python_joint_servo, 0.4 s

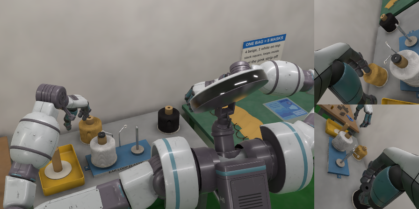R joints 133 59 -74 142 83 -57 19, 524 -36 250, 29 12 -95, 34 92 21, 22, tips 22 35 153, 34 76 155, 9 79 154. L joints 15 75 52 125 95 -79 -24, 553 481 239, 27 15 -95, -69 72 -8, 60, tips 21 -18 153, 33 -98 154, 9 -98 155. Torso joints 278. Camera -695 423 1119, 81 -19 -55, -22 -97 0
right.servo_j([2.326, 1.029, -1.288, 2.480, 1.445, -0.989, 0.325])
right.gripper.move(0.022)
right.move_thumb(0.022, 0.035, 0.153)
right.move_index(0.034, 0.076, 0.155)
right.move_middle(0.009, 0.079, 0.154)
left.servo_j([0.267, 1.300, 0.913, 2.183, 1.656, -1.371, -0.426])
left.gripper.move(0.060)
left.move_thumb(0.021, -0.018, 0.153)
left.move_index(0.033, -0.098, 0.154)
left.move_middle(0.009, -0.098, 0.155)
torso.move(0.278)

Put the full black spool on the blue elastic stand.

right.servo_j([2.326, 1.030, -1.288, 2.480, 1.446, -0.988, 0.325])
right.gripper.move(0.007)
right.move_thumb(0.023, 0.048, 0.150)
right.move_index(0.032, 0.067, 0.152)
right.move_middle(0.009, 0.075, 0.153)
left.servo_j([0.266, 1.514, 0.750, 2.222, 1.732, -1.110, -0.370])
left.move_thumb(0.022, -0.017, 0.153)
left.move_index(0.033, -0.097, 0.155)
